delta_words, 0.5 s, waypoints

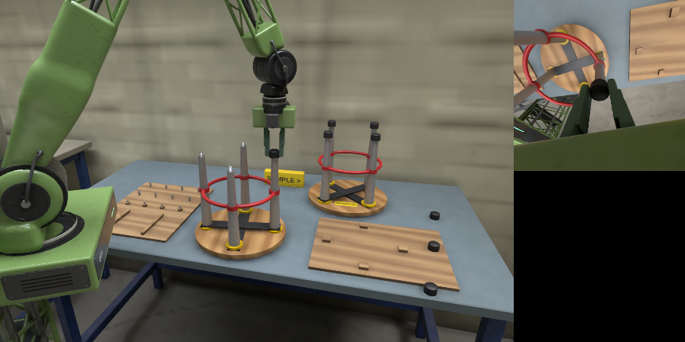R 42 333 940, 0 100 0, 99 0 -17, 28. Base. Camera 584, -1 37 93, 100 2 0

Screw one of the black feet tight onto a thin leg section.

R right 0 cw 38 open 10 B499500500
